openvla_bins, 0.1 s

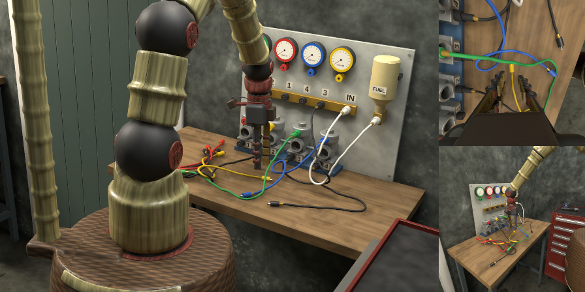R 117 41 1647, 4 93 36, -37 35 -86, 30. Base. Camera 746, 3 -92 -39

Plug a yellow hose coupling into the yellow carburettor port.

129 136 130 128 128 128 58 128 128 128
